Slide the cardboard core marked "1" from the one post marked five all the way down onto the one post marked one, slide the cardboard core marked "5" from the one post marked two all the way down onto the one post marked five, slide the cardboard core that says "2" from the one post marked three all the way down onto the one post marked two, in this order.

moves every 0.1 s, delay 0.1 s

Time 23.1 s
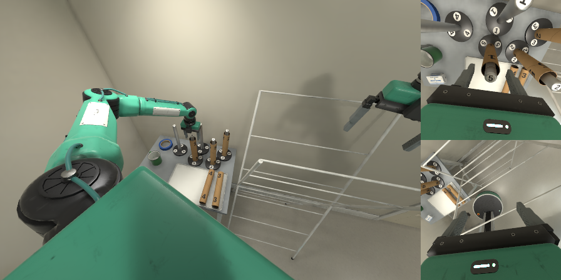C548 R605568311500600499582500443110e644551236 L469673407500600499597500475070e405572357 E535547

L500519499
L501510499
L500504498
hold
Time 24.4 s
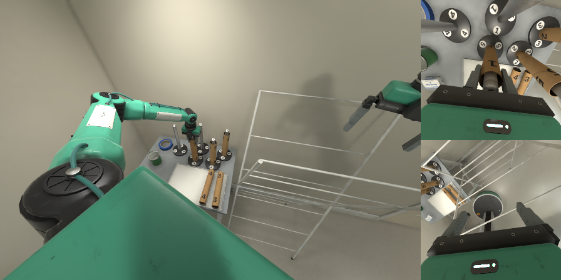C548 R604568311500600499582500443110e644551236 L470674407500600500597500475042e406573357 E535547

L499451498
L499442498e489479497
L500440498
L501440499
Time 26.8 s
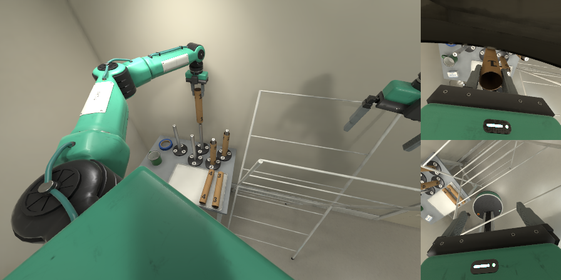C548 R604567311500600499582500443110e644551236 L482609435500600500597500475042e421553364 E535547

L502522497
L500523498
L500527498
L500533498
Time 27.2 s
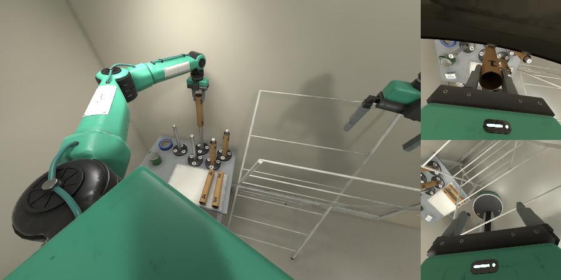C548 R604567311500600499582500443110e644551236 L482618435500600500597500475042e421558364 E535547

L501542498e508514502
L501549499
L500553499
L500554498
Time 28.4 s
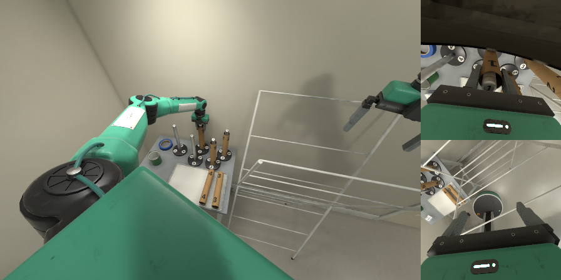C548 R604568311500600499582500443110e644551236 L482676435500600500597501475042e434583364 E535547

L500504498
hold
hold
hold
L500499499499500499528
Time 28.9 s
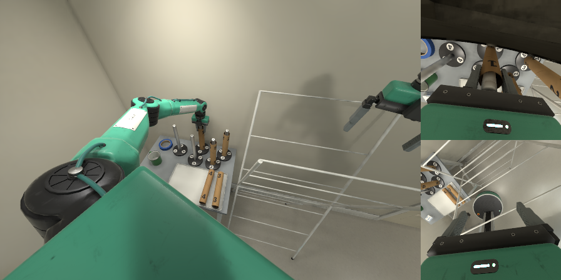C548 R604568311500600499582500443110e644551237 L482677435499600500597501475042e435583364 E535547

hold
L500499498500500500500
hold
L500491498
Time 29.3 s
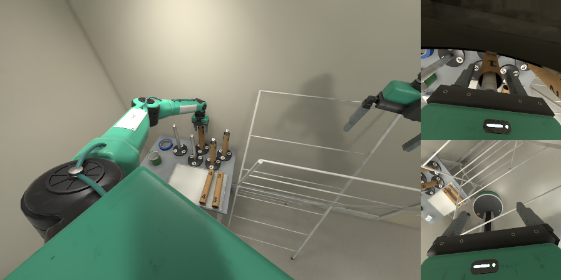C548 R604568311500600499582500443110e644551236 L482678435500600500597500475070e435584364 E535547

L500480499
L500466499
L499455498e489478503
L503452492e487475502
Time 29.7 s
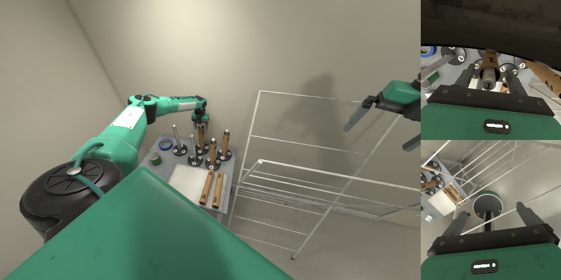C548 R604567311500600499582500443110e644551236 L482666435500600500597500475070e430577365 E535547

L510457482
L518470469
L523485460
L526495455
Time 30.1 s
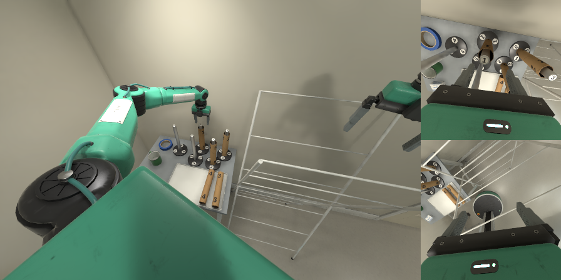C548 R604568311500600499582500443110e644551236 L489653424500600500597500475070e423570364 E535547

L527498454e499497500
L527499455e502496501
L526500456
L521502463
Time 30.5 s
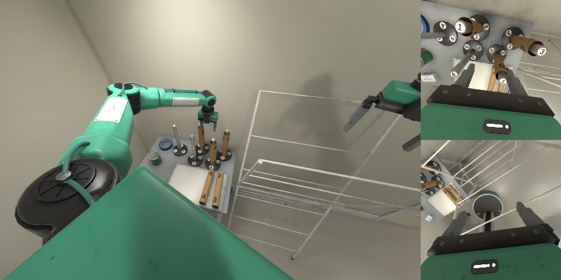C548 R604567311500600499582500443110e644551237 L499653406499600500597501475070e422569364 E535547

L515504473
L509505485
L504503493
L500500498
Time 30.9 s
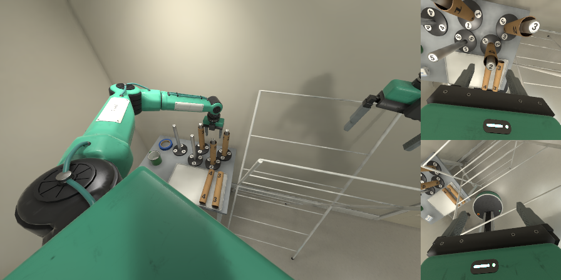C548 R604567311500600499582500443110e644551237 L504655399499600500597501475070e423570364 E535547

hold
hold
hold
hold
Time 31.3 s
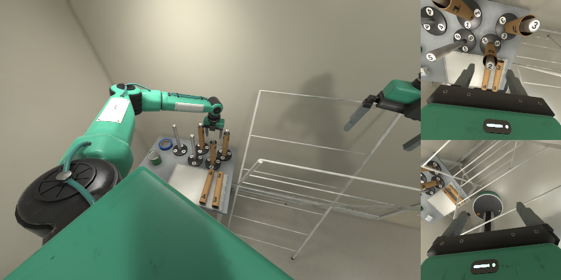C548 R604567311500600499582500443110e644551237 L504655399500600500597500475070e423570364 E535547

L499499499
hold
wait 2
L500507498
L500516498
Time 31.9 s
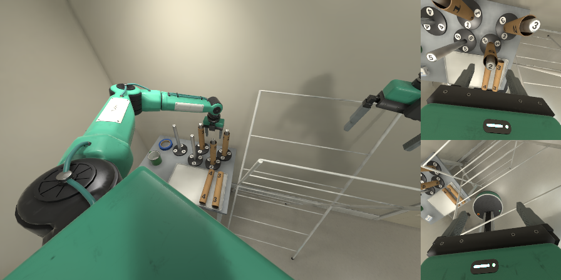C548 R604567311500600499582500443110e644551237 L504655399500600500597500475070e423570364 E535547

L500528498
L500536499
L500537499e514514501
L500531499e512512500
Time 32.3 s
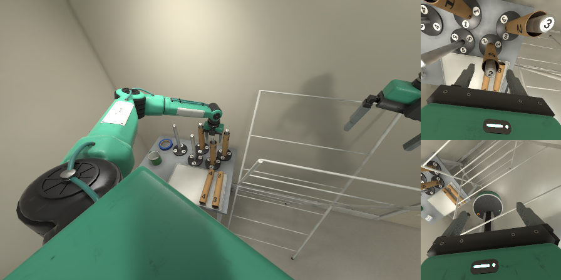C548 R604567311500600499582500443110e644551237 L503668399499600500597501475070e426576364 E535547

L500521499
L500514498
L500506499
hold
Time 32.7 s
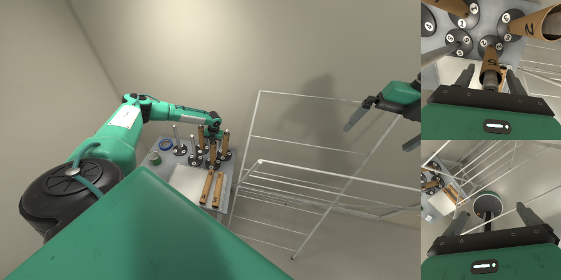C548 R604568311500600499582500443110e644551236 L503677399499600500597501475070e428580364 E535547

hold
hold
L500498498500500500469
hold
hold
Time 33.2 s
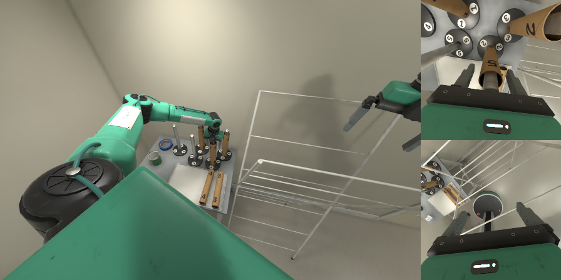C548 R604568311500600499582500443110e644551236 L503677399499600500597501475058e428580364 E535547

L500499499
hold
hold
L500492499500500500496
L500480499
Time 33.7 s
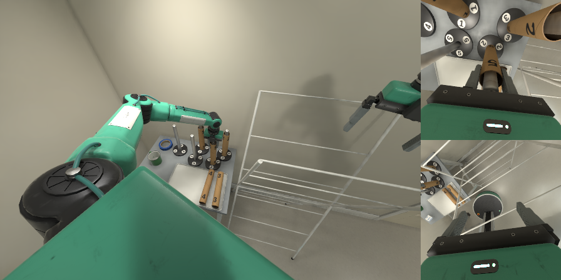C548 R604568311500600499582500443110e644551236 L503677399499600500597501475042e428580364 E535547

L499465499
L499451498
L500442499e489475501
L500440499e491474501
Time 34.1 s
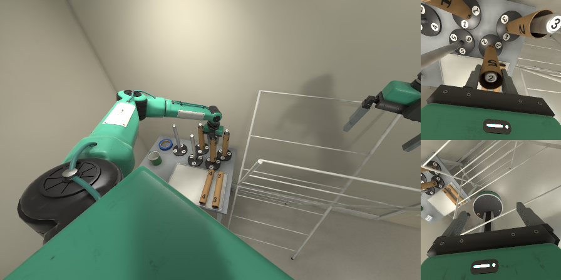C548 R604568311500600499582500443110e644551236 L503658399500600500597500475042e423572364 E535547

L500441498500500500500e494477501
L500441499e494479500
L499440499e496480500
L499440499e497479500
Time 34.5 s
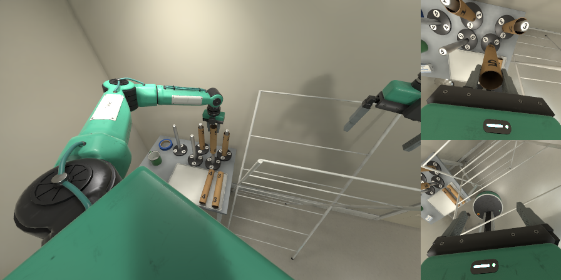C548 R604567311500600499582500443110e644551237 L503637399500600500597500475042e419562364 E535547

L500440498e501480500
L500441498e501480500
L491446501
L476458505
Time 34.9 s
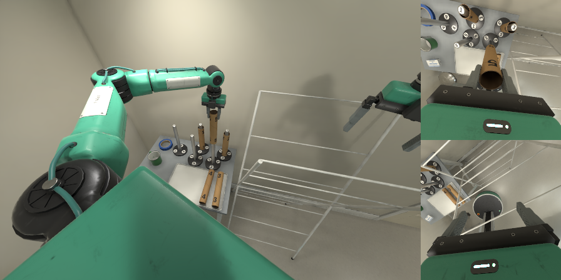C548 R604567311500600499582500443110e644551237 L502610400500600500597500475042e416553363 E535547

L460473509
L449488511
L445497512
L446501512e470503484
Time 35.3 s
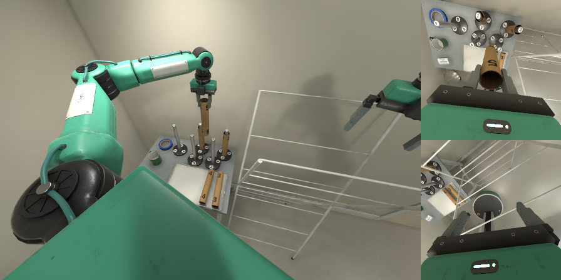C548 R604567311500600499582500443110e644551237 L486603404501600500597499475042e403553357 E535547

L456504510e478500487
L471509506
L486509503
L495504500
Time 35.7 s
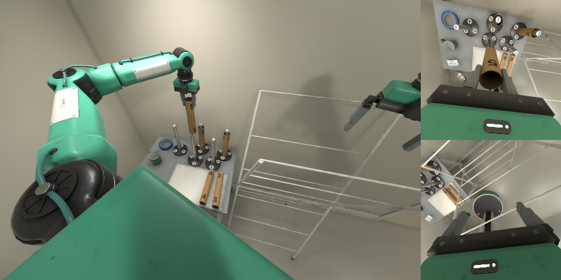C548 R605567311500600499582500443110e644551237 L470606408500600499597499475042e395554352 E535547

L499500499
hold
hold
hold
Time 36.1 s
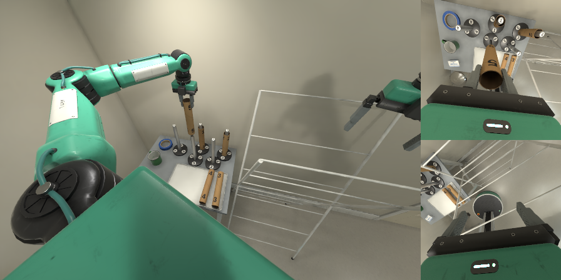C548 R605567311500600499582500443110e644551237 L469607408500600500597500475042e395554352 E535547

hold
L501498498
hold
L501498497
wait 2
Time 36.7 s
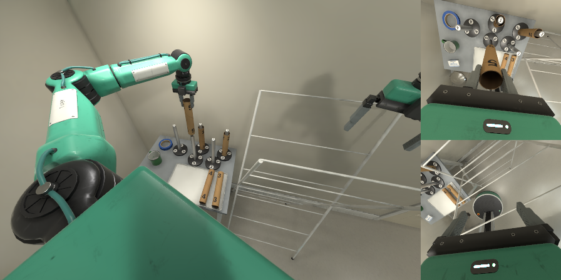C548 R605567311500600499582500443110e644551237 L469606408500600500597500475042e395554352 E535547

L501507497
L502516497
L501522497
L501523498
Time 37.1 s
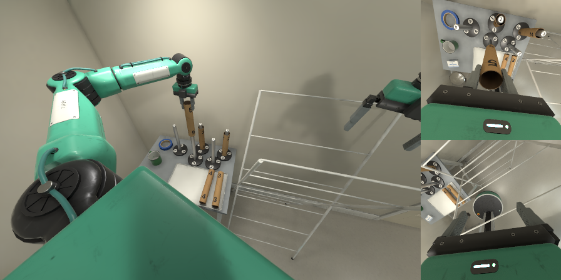C548 R605567311500600499582500443110e644551237 L470614407500600499597500475042e395555352 E535547

L500528498
L500535498
L500544498
L501550499e508511505
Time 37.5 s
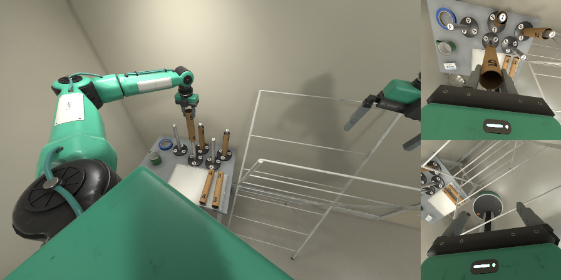C548 R605567311500600499582500443110e644551237 L470630407500600499597500475042e396559353 E535547

L501553499e510510506
L501553499
L501553498
L500552498
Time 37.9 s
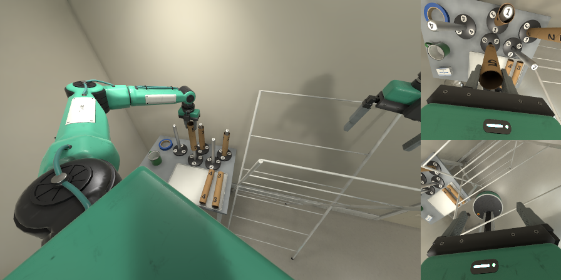C548 R605567311500600499582500443110e644551237 L470653407500600499597500475042e400565355 E535547

L500551498
L500549498
L501541498e517515507
L501530499
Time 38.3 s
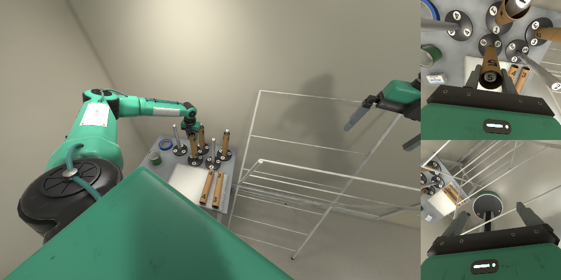C548 R605567311500600499582500443110e644551236 L470673407500600500597500475042e405572357 E535547

L500518499
L500511498
L500504498
hold
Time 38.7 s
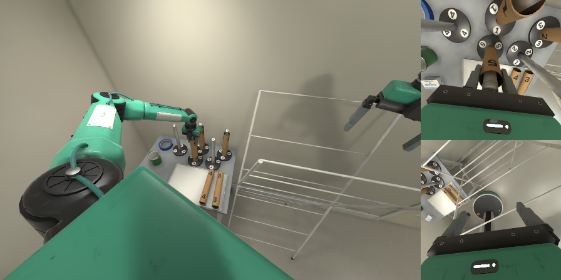C548 R604567311500600499582500443110e644551237 L470677408500600500597500475042e407574358 E535547

hold
hold
L500499499
hold
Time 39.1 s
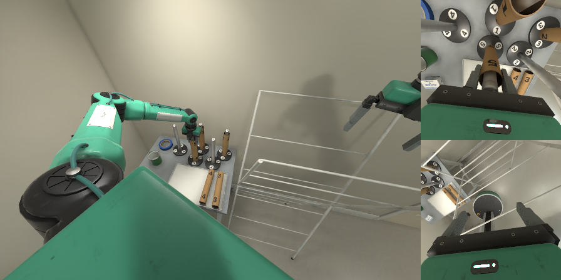C548 R605567311500600499582500443110e644551237 L470677408500600500597500475042e407574358 E535547

hold
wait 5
L500499499500500500528
hold
hold
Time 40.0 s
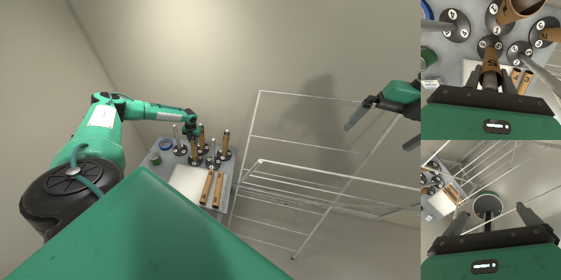C548 R604567311500600499582500443110e644551237 L470677408500600500597500475063e407574357 E535547

hold
L501495498
L501485498
L500473498
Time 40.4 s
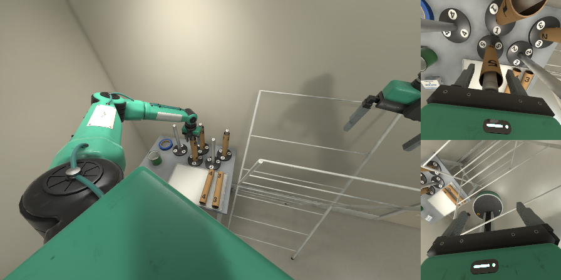C548 R604567311500600499582500443110e644551236 L470675407500600500597500475070e406574357 E535547

L499460498
L503452499
L516455502
L531465505e521492512
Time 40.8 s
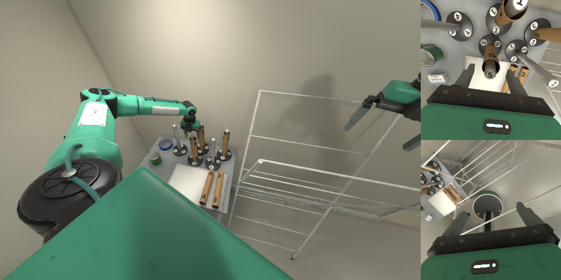C548 R605567311500600499582500443110e644551237 L472658408500600500597500475070e403568356 E535547

L545479509e536497518
L553492510e546502520
L556498510
L555498510
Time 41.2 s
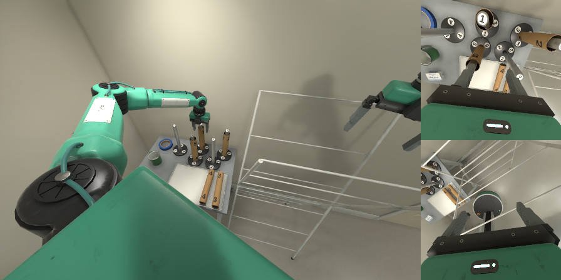C548 R605567311500600499582500443110e644551236 L492653412500600499597500475070e419568363 E535547

L554498510
L554499509
L553499509
L550500509e556505504
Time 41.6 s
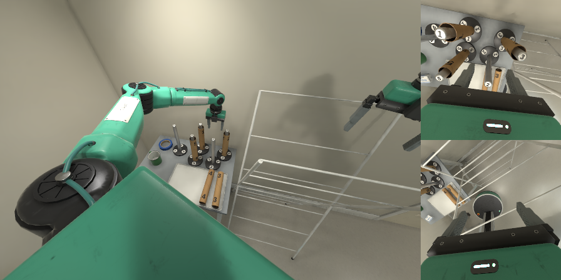C548 R604567311500600499582500443110e644551237 L515653417500600499597500475070e441571367 E535547

L537503507
L524504504
L510503500
L502500499
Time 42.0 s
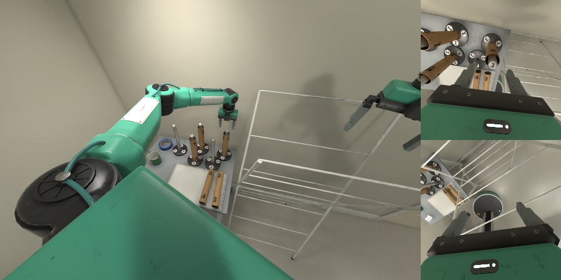C548 R604567311500600499582500443110e643551236 L526655419500600499597500475070e453573367 E535547

hold
hold
hold
hold
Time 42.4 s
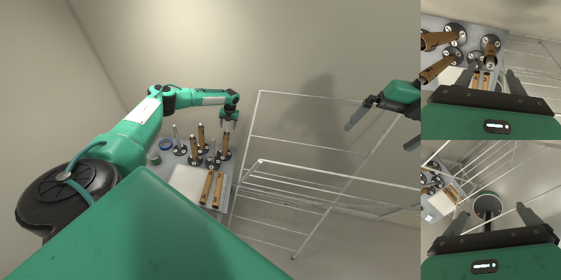C548 R604567311500600499582500443110e644551236 L527655419500600500597500475070e453573368 E535547

L499499499
hold
L499499499
hold
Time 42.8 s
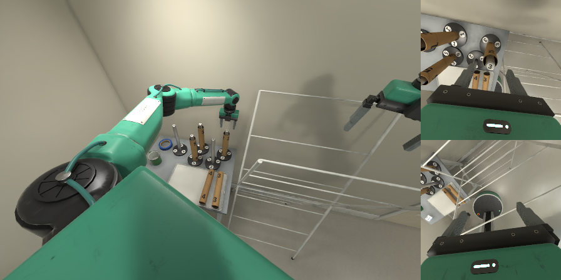C548 R604567311500600499582500443110e644551236 L526655419500600500597500475070e453573368 E535547

hold
L499507499
L499516499
L499529498
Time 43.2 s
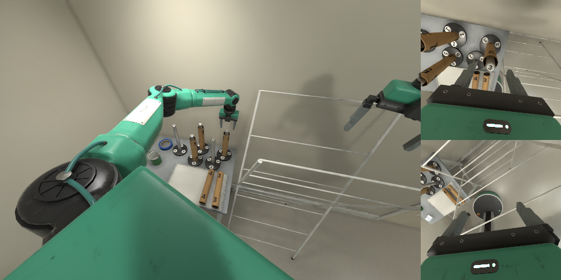C548 R604567311500600499582500443110e644551237 L526658420500600500597500475070e454575367 E535547

L499536498
L499537498
L500530499e518517495
L500522499
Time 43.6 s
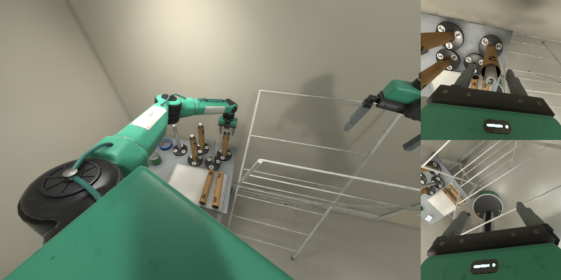C548 R604567311500600499582500443110e644551236 L526673419500600499597500475070e458583365 E535547

L500514498
L499506498
hold
hold
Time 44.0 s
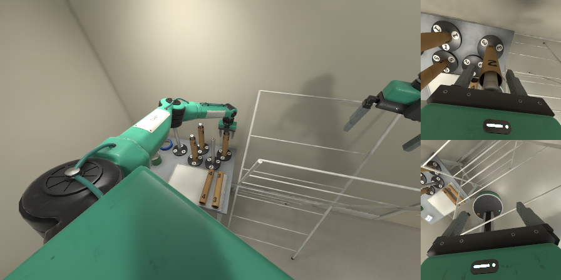C548 R604567311500600499582500443110e644551236 L526677419500600500597500475070e460585364 E535547

hold
L500499499500500500469
hold
hold
hold
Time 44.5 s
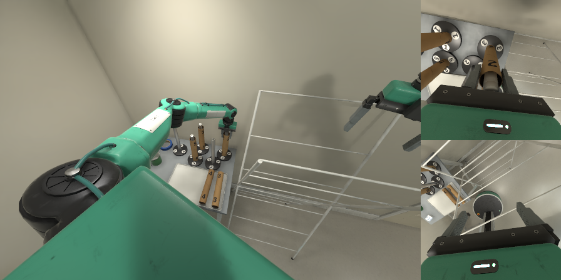C548 R604567311500600499582500443110e644551236 L526677419500600500597500475042e460585364 E535547

L499492498
L499480498500500500496
L499464499
L499450499e490475506
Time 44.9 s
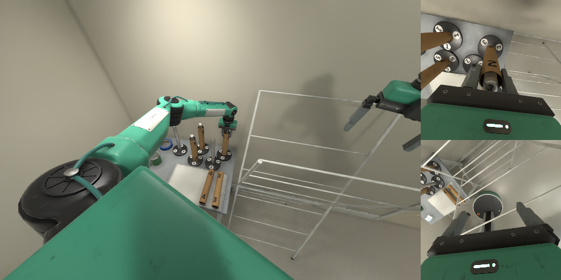C548 R604567311500600499582500443110e644551236 L526670419500600500597500475042e457581366 E535547

L499442498e489471506
L499440499e492471505
L499440499e492473503
L500440499e495474502
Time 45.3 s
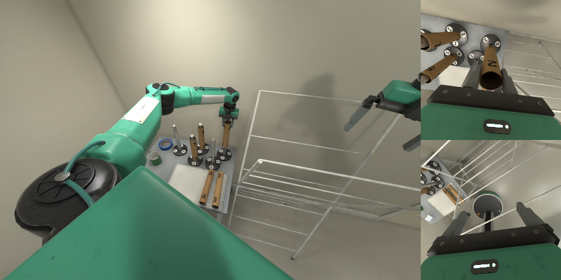C548 R604567311500600499582500443110e644551236 L526643419500600500597500475042e451568368 E535547

L499440499e497475502
L499440498e498473501
L499440498
L500440499
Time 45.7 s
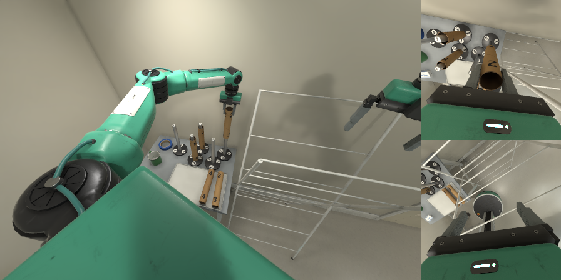C548 R604567311500600499582500443110e644551236 L526618419500600500597500475042e448557369 E535547

L494447493
L483459484
L472474475e468488497
L464487469500500500500e458493494
